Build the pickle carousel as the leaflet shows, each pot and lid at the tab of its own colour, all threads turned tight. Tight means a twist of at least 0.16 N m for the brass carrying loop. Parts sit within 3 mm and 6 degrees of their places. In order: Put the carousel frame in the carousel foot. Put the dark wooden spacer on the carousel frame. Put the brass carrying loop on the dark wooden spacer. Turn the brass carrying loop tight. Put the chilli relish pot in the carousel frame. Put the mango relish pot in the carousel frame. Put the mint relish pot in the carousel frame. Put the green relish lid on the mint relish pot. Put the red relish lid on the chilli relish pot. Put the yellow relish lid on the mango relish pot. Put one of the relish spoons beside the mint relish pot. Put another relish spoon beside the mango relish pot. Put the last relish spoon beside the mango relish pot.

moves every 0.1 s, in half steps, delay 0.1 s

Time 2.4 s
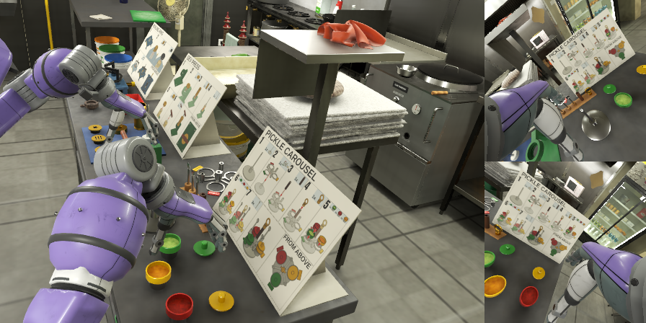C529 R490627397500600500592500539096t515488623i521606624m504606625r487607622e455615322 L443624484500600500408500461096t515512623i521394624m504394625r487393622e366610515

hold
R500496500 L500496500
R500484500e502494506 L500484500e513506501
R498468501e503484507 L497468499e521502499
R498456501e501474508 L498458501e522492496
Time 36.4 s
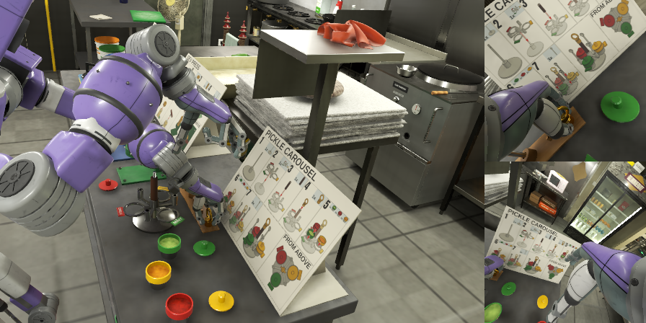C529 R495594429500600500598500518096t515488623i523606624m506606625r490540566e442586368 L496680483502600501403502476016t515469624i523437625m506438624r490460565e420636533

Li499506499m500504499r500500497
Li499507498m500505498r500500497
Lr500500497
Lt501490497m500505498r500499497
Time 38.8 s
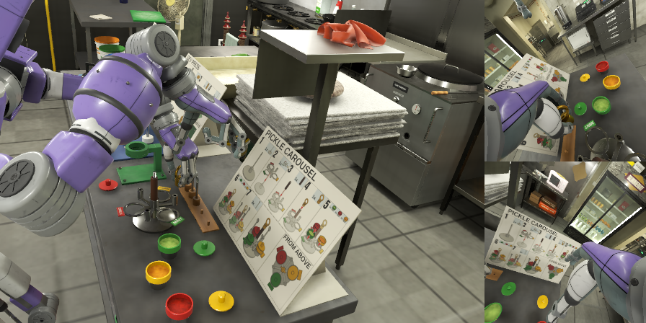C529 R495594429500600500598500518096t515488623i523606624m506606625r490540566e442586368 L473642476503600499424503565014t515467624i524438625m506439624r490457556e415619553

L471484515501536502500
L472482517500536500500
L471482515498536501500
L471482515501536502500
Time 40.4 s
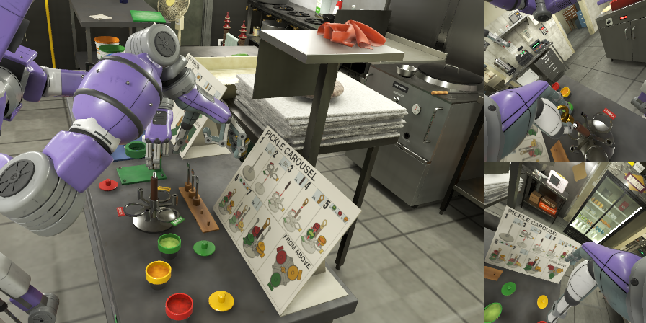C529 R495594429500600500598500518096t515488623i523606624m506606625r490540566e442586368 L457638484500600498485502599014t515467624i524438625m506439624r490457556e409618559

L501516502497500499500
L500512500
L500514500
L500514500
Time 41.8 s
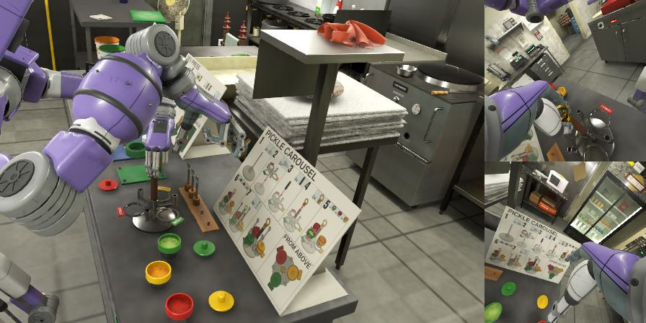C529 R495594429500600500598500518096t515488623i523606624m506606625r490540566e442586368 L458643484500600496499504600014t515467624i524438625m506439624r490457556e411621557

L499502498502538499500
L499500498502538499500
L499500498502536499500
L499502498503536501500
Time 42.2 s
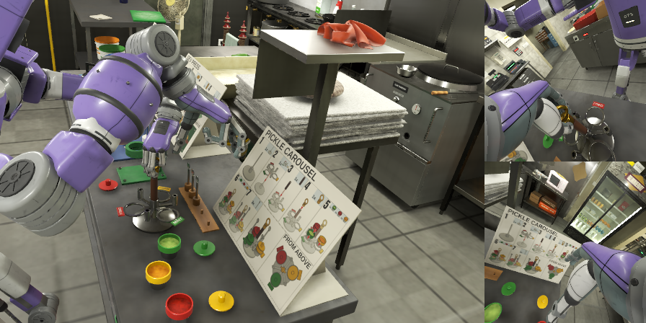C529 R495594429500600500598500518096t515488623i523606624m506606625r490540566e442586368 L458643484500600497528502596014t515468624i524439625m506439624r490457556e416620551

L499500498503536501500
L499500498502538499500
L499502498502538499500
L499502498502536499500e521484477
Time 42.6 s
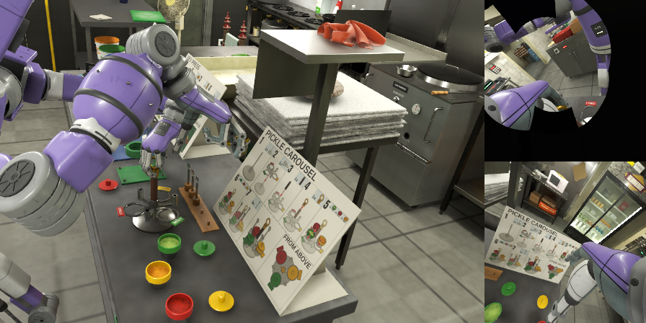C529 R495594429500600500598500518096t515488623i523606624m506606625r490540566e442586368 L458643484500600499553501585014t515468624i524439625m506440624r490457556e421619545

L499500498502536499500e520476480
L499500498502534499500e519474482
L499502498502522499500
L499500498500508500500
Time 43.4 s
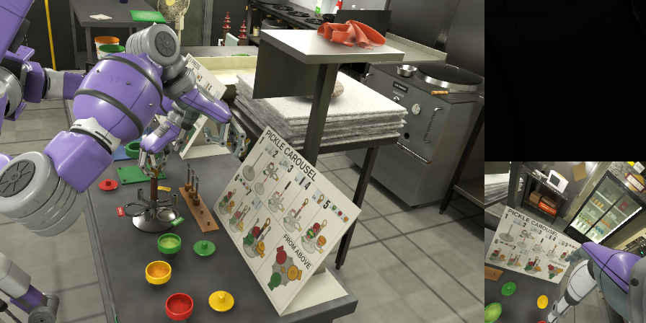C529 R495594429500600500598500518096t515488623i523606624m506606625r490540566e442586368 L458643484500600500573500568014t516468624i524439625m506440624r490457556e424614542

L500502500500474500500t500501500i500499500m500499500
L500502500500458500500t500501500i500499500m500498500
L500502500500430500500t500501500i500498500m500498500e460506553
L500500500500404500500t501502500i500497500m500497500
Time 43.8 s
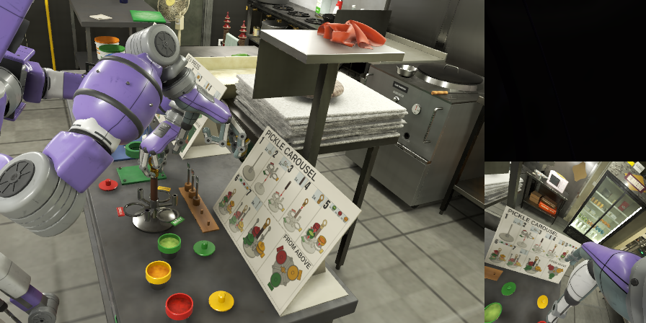C529 R495594429500600500598500518096t515488623i523606624m506606625r490540566e442586368 L458644484500600501554499584018t515471624i524438625m506439624r490457556e419616549

L498500501499394498500t501504500i500495500m500494500r500501502
L498500501497390499500t500504500i500495500m500494501r500501505
L500498500497390499500r500501505
L500498500497388499500m500498501r500501506
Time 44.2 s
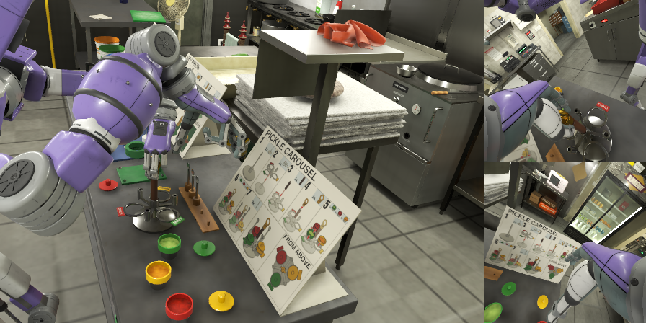C529 R495594429500600500598500518096t515488623i523606624m506606625r490540566e442586368 L458644484500600501479499598027t516475624i524432625m506433625r490458559e408616561

L500498500499388498500i500499500m500499500r500501505
L498498501499392498500m500499500r500501504
L499498498499392498500e526494479
L501500497499390498500
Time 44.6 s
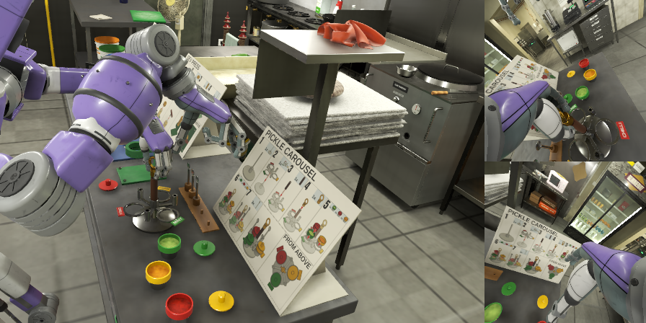C529 R495594429500600500598500518096t515488623i523606624m506606625r490540566e442586368 L457644484499600501414499551029t516476624i524431625m506431625r490460565e407615562

L502500499500390500500r500500501
L502500499500388500500e573478426
L499500498502390499500e574440425
L499498498503390501500e569394423
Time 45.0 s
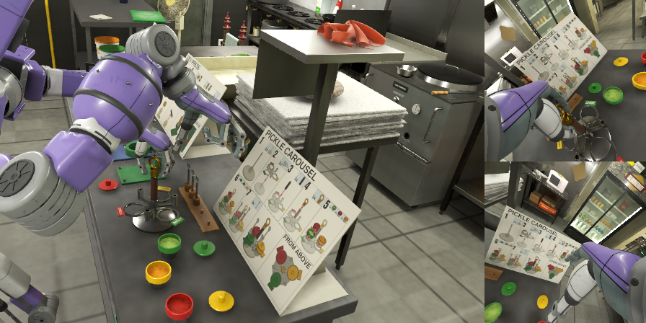C529 R495594429500600500598500518096t515488623i523606624m506606625r490540566e442586368 L458644484500600499404499473029t515476624i524431625m506431625r490460566e421610548

L500498500503388501500e555370419
L503496503504388500500e539378417
L501498504503390501500e526410420
L501498502501398502500e515434432
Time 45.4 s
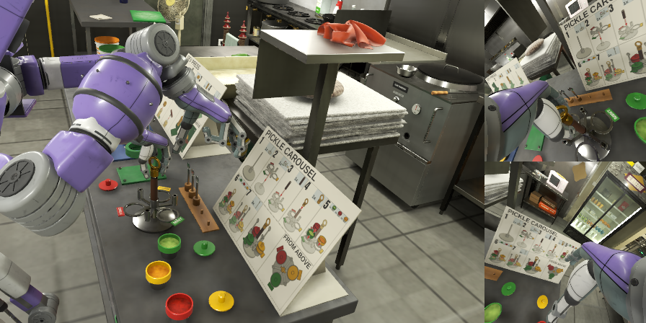C529 R495594429500600500598500518096t515488623i523606624m506606625r490540566e442586368 L458644484500600500455500411029t515476624i524431625m506431625r490460566e430586532

L500496500501436502500
Le503488484
hold
L500500500502500499500
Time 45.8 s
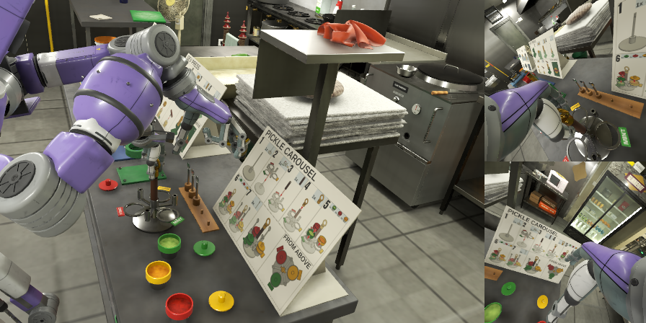C529 R495594429500600500598500518096t515488623i523606624m506606625r490540566e442586368 L458643484500600500492500400029t515476624i524431625m506431625r490460566e431582526

hold
L500500500500500500500
Lt500498500i500502500m500502500
Lt500492500i500507500m500508500
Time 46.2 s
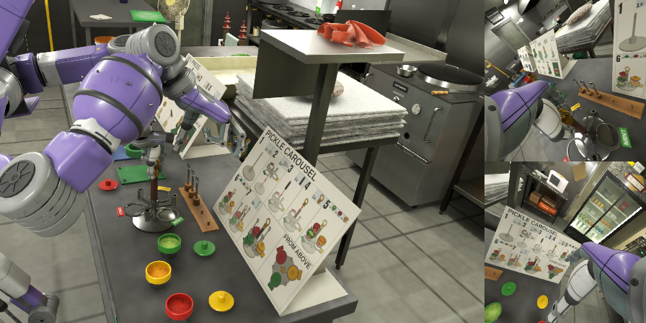C529 R495594429500600500598500518096t515488623i523606624m506606625r490540566e442586368 L458644484500600500492500400029t515476624i524431625m506431625r490460566e431582526

Lt500497500i500503500m500502500
Lt500495499m500502499r500500499
Lt499500500i500501500m500502500r501500500
Lt499497500i500504500m500504500
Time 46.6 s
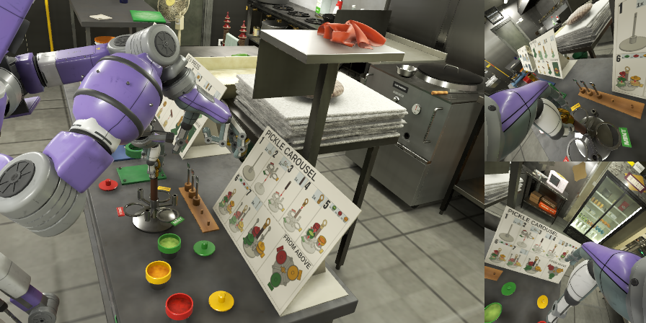C529 R495594429500600500598500518096t515488623i523606624m506606625r490540566e442586368 L457644484500600500492500400020t516470624i524435625m506435625r490460566e431582526

Lm500504501
Lt500496500i500504500m500504500r499500500
Lt500498500i500501500m500501500
Lt501493498i499503499m500502498r500500498
Lt501488496i499505498m500504497r500500497
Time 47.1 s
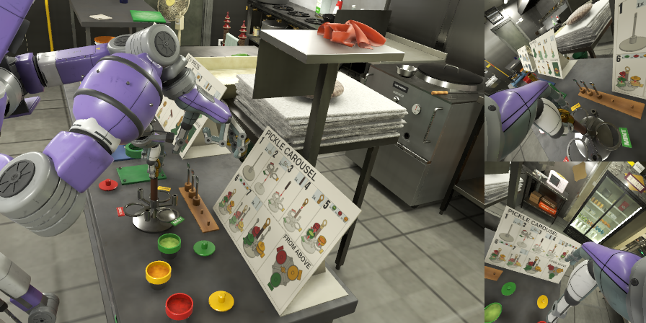C529 R495594429500600500598500518096t515488623i523606624m506606625r490540566e442586368 L457643484500600500492500400015t515469624i524438625m506439625r490460566e431582526

Lm500505497r500500497
L500500500500508500500t501488496i499507498m500506498r500500497e496486501
L500498500500544500500t501489497r500500497e485452510
L501498502500582500500r500500497e474446529
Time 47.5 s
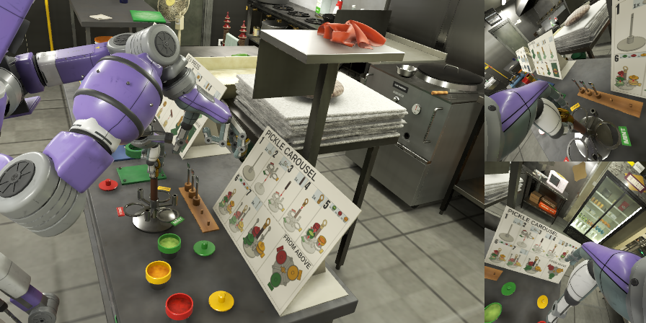C529 R495594429500600500598500518096t515488623i523606624m506606625r490540566e442586368 L457644484500600500479500402013t515467624i524438625m506440625r490460561e430578527

L501500502500600500500t501491498i499505499m500505499r500500497
L502500499498604501500t501489497i499505498m500505498r500499497
L502500499498602501500t500488496i499506498r500499497e459494577
L499500498498604501500
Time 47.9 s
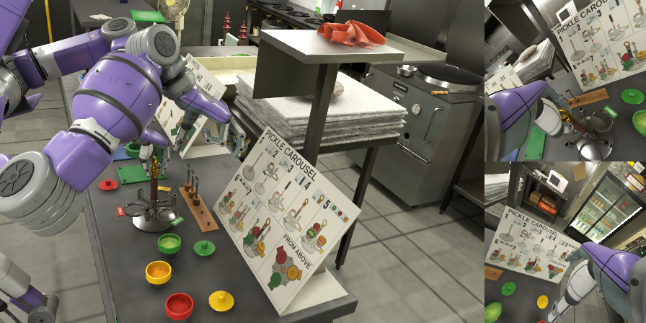C529 R495594430500600500598500518096t515488623i523606624m506606625r490540566e442586368 L458644484500600500418500443013t515468624i524439625m506440625r490459558e423573540

L499498498500604500500r500499498e443510588
L499500498500606500500e436512586
L499500498498604501500
L499498498498600501500
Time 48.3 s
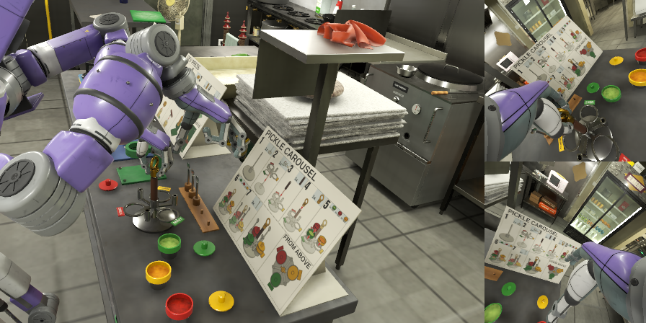C529 R495595430500600500598500518096t515488623i523606624m506606625r490540566e442586368 L458644484499600501401499517013t515467624i524439625m506439625r490458556e410576558

L499500498498594501500e456510542
L499500498497584499500
L499498496497576499500
L499498496499574498500
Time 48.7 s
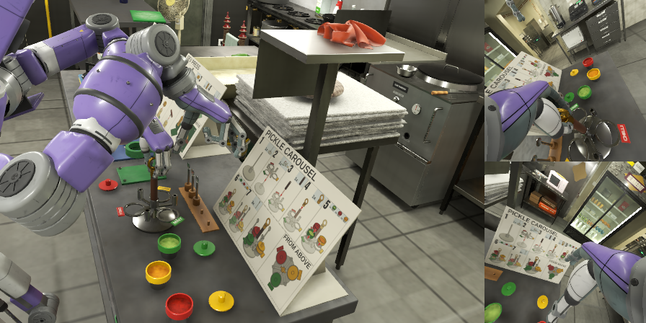C529 R495594429500600500598500518096t515488623i523606624m506606625r490540566e442586368 L458644484500600500431500573013t514468624i524439625m506439625r490458556e403578564

L501498497500574500500e513560506
L499498498500582500500e523580500
L499500498500592500500
L499500498500600500500
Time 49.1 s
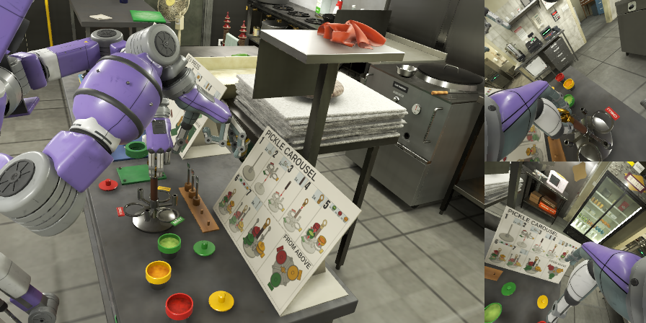C529 R495594430500600500598500518096t515488623i523606624m506606625r490540566e442586368 L458644484500600500485500599013t515468624i524439625m506440625r490458556e408591563

L499498498500604500500
L497498499501606502500
L497498499501608502500e565508422
L497498499500586500500
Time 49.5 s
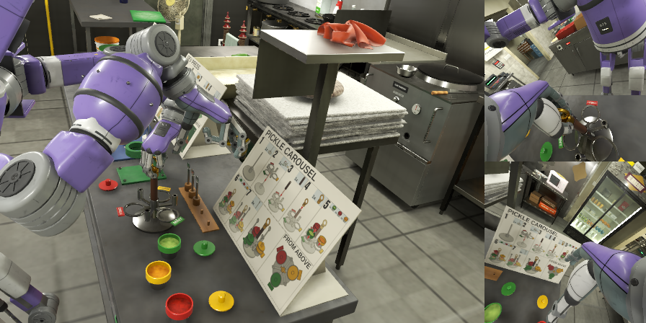C529 R495594429500600499598500518096t515488623i523606624m506606625r490540566e442586368 L458644484500600499559501581013t515468624i524439625m506440625r490458556e421597550

L497498499502544499500
hold
hold
hold
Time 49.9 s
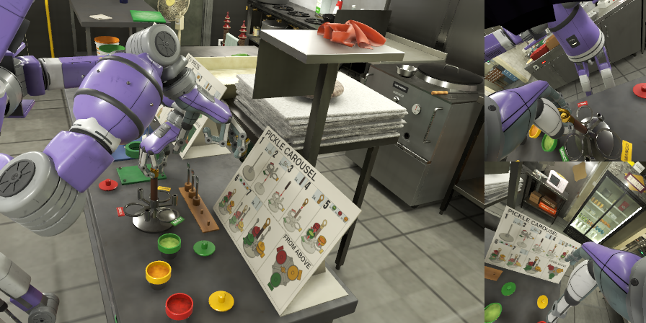C529 R495594430500600500598500518096t515488623i523606624m506606625r490540566e442586368 L458644484500600499573501568013t516468624i524439625m507440625r490458556e424597546

L497498499502494499500t500493498i499503499m500502499
L498498501502488499500t500499500i500501500m500501500
L498498501502476499500t500501500i500499500m500499500
L498498501502458499500t500501500i500498500m500498500
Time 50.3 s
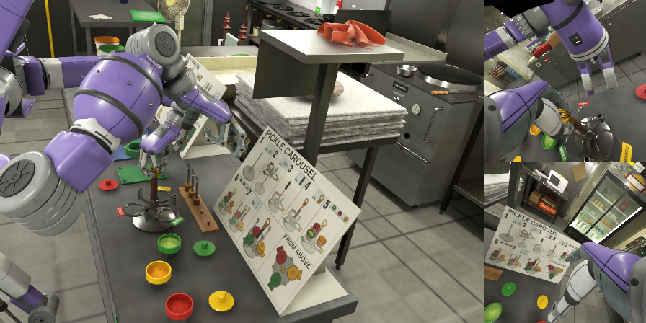C529 R495594429500600500598500518096t515488623i523606624m506606625r490540566e442586368 L458644484500600500566500575016t515470624i524439625m507440625r490458556e423597548

L500500500500430500500t500501500i500497500m500497500e461490551
L501500502500404500500t501502500i500497500m500497500
L499500503500392500500t501505500i500495500m500493500r500501503
L498500501500392500500t501506500i500495500r500501505e439470555
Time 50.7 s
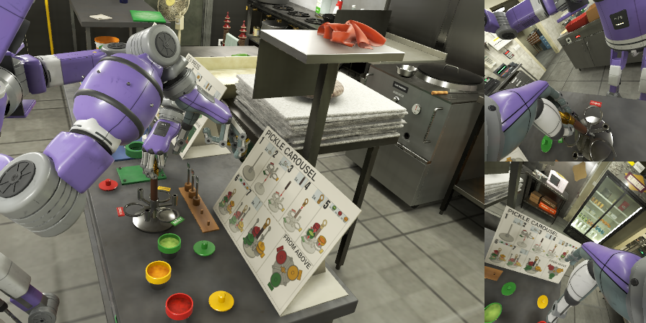C529 R495594430500600500598500518096t515488623i523606624m506606625r490540566e442586368 L458644484500600501509499600023t516473624i524435625m507436625r490458556e412594560

L497500499498402501500t500503500r500500507e450454538
L499498498497410499500m500498500r500501506
L498500501499416498500r500501505
L498500501500420500500t499499500
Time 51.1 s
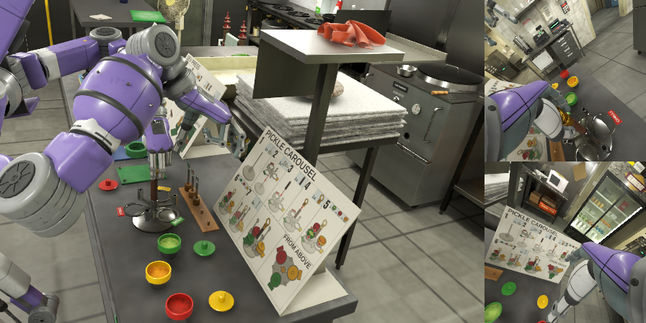C529 R495594429500600500598500518096t515488623i523606624m506606625r490540566e442586368 L458644484500600501444499583030t516476624i524431625m507431625r490460564e404585565

Re501500502 L498500501500422500500e503492497
L500500500500416500500r500500501
L502500499500406500500
L501500497500398500500
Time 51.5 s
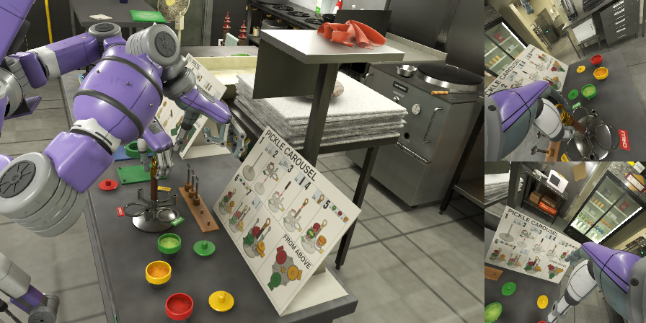C529 R495594430500600500598500518096t515488623i523606624m506606625r490540566e442586368 L457644484499600500406499534030t515476624i524431625m507431625r490460566e407584562

L501500497502394499500e566482432
L502500499502392499500
L502500499502390499500e569486404
L500500500503390501500e559480401
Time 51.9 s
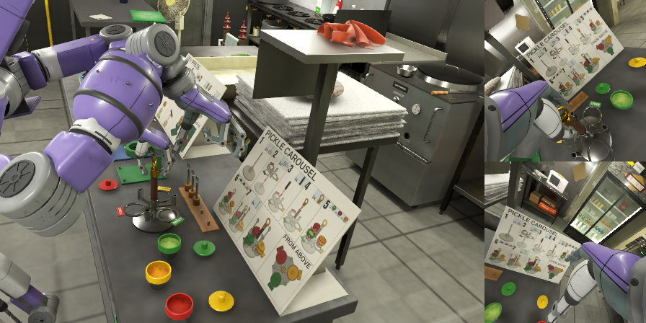C529 R495594429500600500598500518096t515488623i523606624m506606625r490540566e442586368 L458644484500600499410500456030t515476624i524431625m507431625r490460566e421581546

L498500501503390503500e542450397
Re497498497 L498502501503390503500e525432395
L500498500503388501500e519456409
L499500498503404501500e515484437
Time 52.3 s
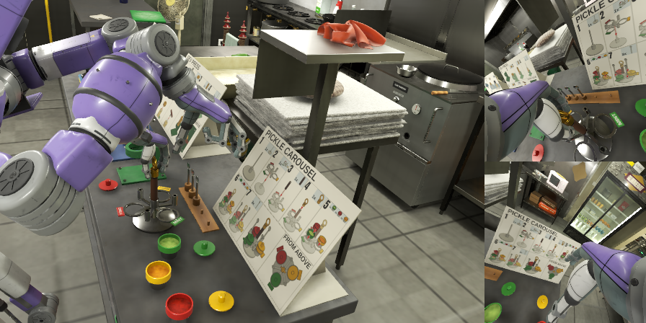C529 R495595429500600500598500518096t515488623i523606624m506606625r490540566e442585368 L458644484500600499471499404030t515476624i524431625m507431625r490460566e428571526

L500498500503450501500
L500498500500484500500
hold
hold
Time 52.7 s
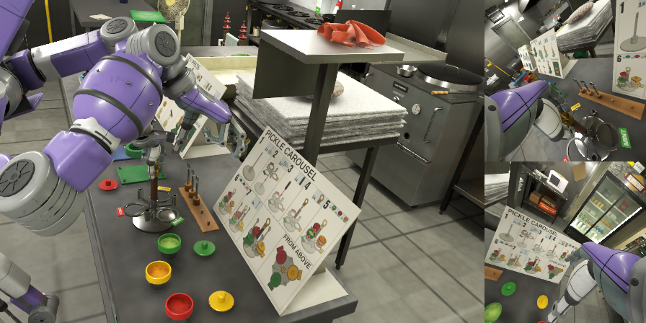C529 R495594430500600500598500518096t515488623i523606624m506606625r490540566e442585368 L457643484500600500494500400030t515476624i524431625m507431625r490460566e429571522

Lt500496500i500504500m500504500
Lt500490500i500509500m500510500
Lt500497500i500501500m500501500
Li500501500m500501500
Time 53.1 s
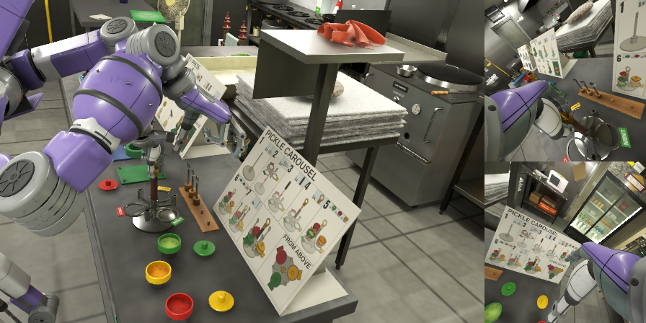C529 R495594429500600500598500518096t515488623i523606624m506606625r490540566e442585368 L458644484500600500493500400018t515469625i524437625m507437625r490460566e429571522

Lt500501500i500504500m499500500
Li500504500m499500500
Lt501500500i500505500m500499500
Lt501496499i499501499m500502499
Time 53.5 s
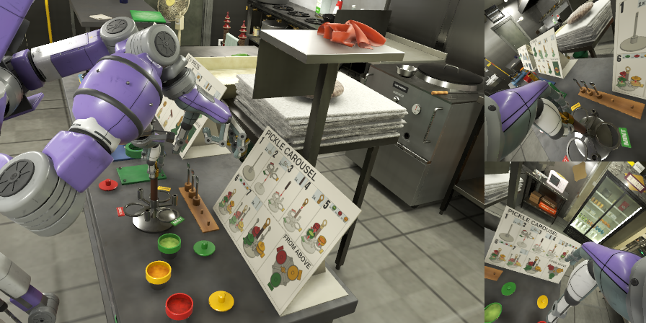C529 R495594429500600500598500518096t515488623i523606624m506606625r490540566e442585368 L458644484500600500493500400019t515471624i524439626m506435625r490460566e429571522

Lt501491498i499503499m500505499r500500497
Lt501489497i499504498m500506498
L500500500500516500500t500495499i499503499m500502500r500500497
L501500502500556500500t500495499i499504499r500500497
L501498502500590500500t500494498m500502499e477476541
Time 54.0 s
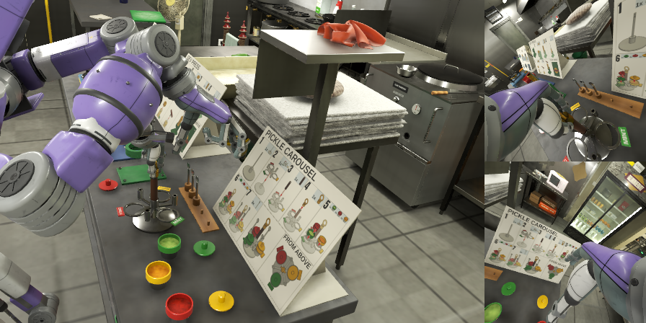C529 R495594429500600500598500518096t515488623i523606624m506606625r490540566e442585368 L458644484500600500484500401015t516468624i524438625m506438625r490460563e428570525

L500500500500602500500r500500497
L498500501500606500500t499491497m500503498r500499497
L498500501500604500500t499490497i500504498e458496586
L498500501498606501500i499505498m500504498r500499497
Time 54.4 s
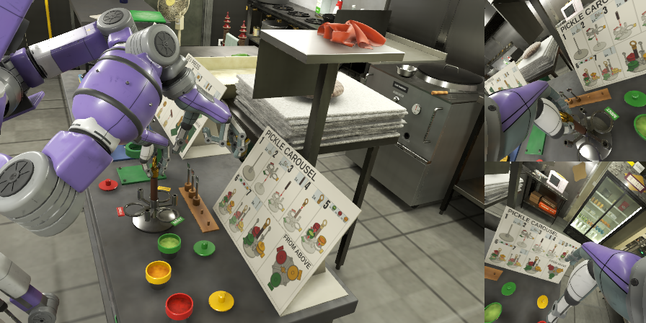C529 R495594429500600500598500518096t515488623i523606624m506606625r490540566e442585368 L458644484500600500420500440014t517468624i523439625m506438624r490459559e421567539

L500500500498604501500t498490497e443512592
L500498500497606499500m500505499r500499498
L500498500497604499500e438520579
L500500500498598501500
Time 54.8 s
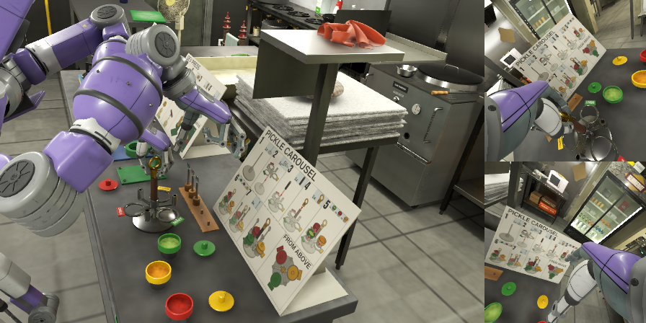C529 R495594429500600500598500518096t515488623i523606624m506606625r490540566e442586368 L457644484500600501401499514014t516467624i523439625m506438625r490458556e408571557

L500500500498584501500e464498530
L500500500498572501500
L502498499498568501500
L502498499497566499500e501548519
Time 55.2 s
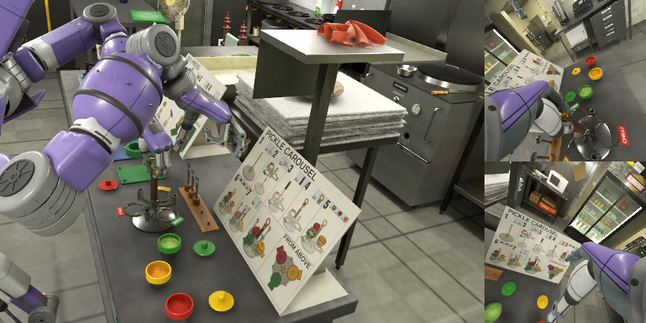C529 R495594429500600500598500518096t515488623i523606624m506606625r490540566e442586368 L457644484499600501427499568014t516468624i523439625m506438625r490458556e403571561

L502498499497568499500e511580524
L503498501500572500500e519590512
L503500501500584500500
L502500499500598500500
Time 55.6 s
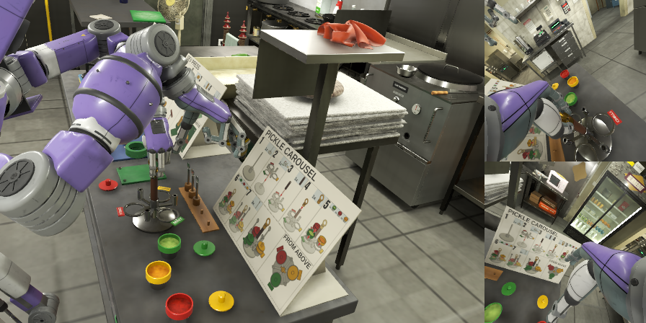C529 R495594430500600500598500518096t515488623i523606624m506606625r490540566e442585368 L457644484500600501470499595014t516468624i523440625m506439625r490458556e407587563

L502500499500606500500
L502500499500606500500t497489497m500504498r500499500
L501498497500608500500i500503499e564516427
L501498497500596500500
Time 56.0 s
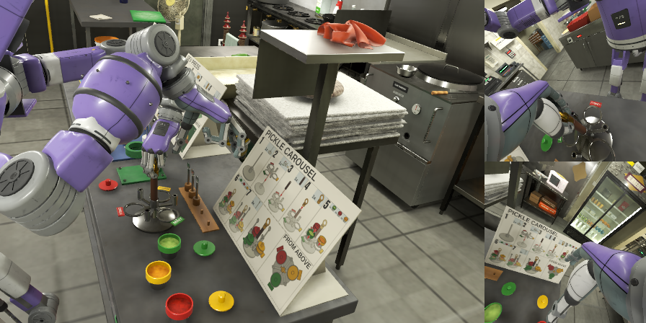C529 R495594430500600499598500518096t515488623i523606624m506606625r490540566e442585368 L457644484500600499545500590014t516468624i523440625m506439625r490457556e419594552

L501498497503560501500
hold
L499498498502504499500
hold
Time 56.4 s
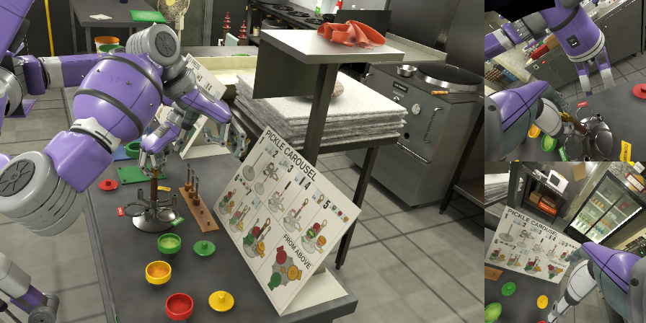C529 R495594430500600500598500518096t515488623i523606624m506606625r490540566e442585368 L458644484500600499573501568014t516468624i524439625m506439625r490457556e424595546

hold
L499498496503494501500t498492498i500502500m500503499
L499498498502486499500t499498500i500501500m500501500
L499498498502474499500t500501500i500499500m500499500e489494517
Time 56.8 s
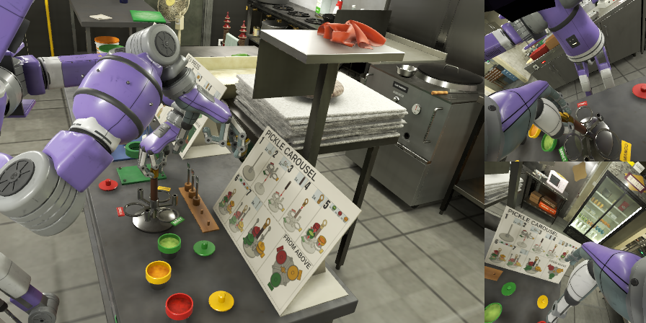C529 R495594430500600500598500518096t515488623i523606624m506606625r490540566e442585368 L458644484500600500571501570015t516469624i524440625m506439625r490457556e423595547

L499500498502460499500i500498500m500499500
L500500500500430500500t500501500i500497500m500498500e459490551
L500500500500404500500t500501500i500497500m500497500
L499500503500390500500t500504499i500495500m500494500r500501502
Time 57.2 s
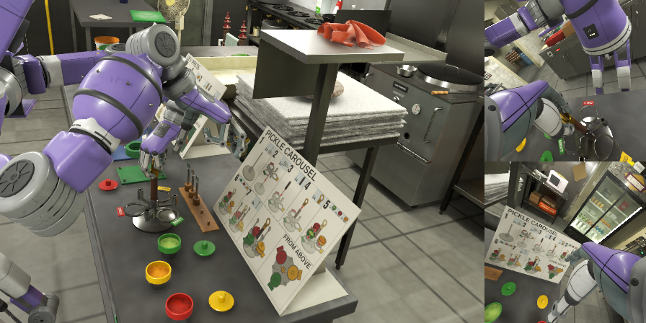C529 R495594429500600500598500518096t515488623i523606624m506606625r490540566e442585368 L458643484500600500537500593019t516471625i524437625m506437625r490457556e415593557

L498500501500392500500t500505499i500495500r500501505e441466552
L498500501498404501500t499504500r500501505e452450533
L500498500499416498500t499502500m500498500r500501505
L500498500499424498500r500501505e476450505
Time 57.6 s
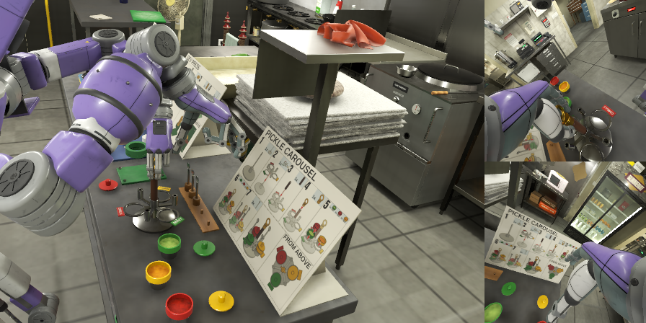C529 R495594429500600500598500518096t515488623i523606624m506606625r490540566e442586368 L458644484499600501463499593029t515476624i524432625m506432625r490458561e405584564

L497500499500428500500i500499500r500502504
L497502499500428500500e501492497
L500500500500422500500e515524499
L501500502500414500500
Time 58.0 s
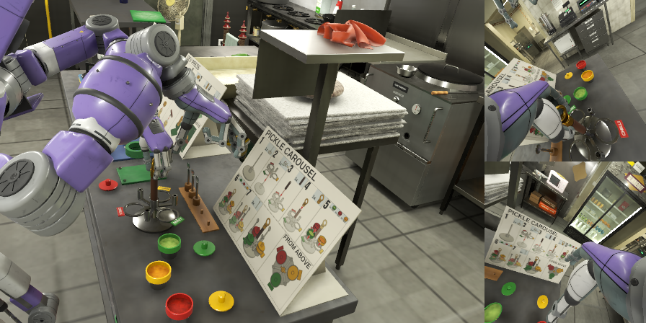C529 R495594429500600500598500518096t515488623i523606624m506606625r490540566e442586368 L457644484500600501421499561030t515476624i524431625m506431625r490460566e405581564

L502500499500402500500
L501496497499394498500
L502500499502390499500e570480418
L502500499502390499500
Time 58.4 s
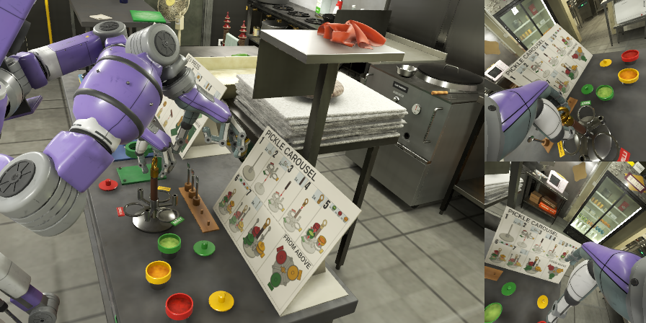C529 R495594429500600500598500518096t515488623i523606624m506606625r490540566e442586368 L457643484500600499400500492030t515476624i524431625m506431625r490460566e416580552

L502500499503390501500e563488401
L498504501503390503500e549466398
Re499498498 L498500501503386501500e532442392
L500498500503388501500e519446403
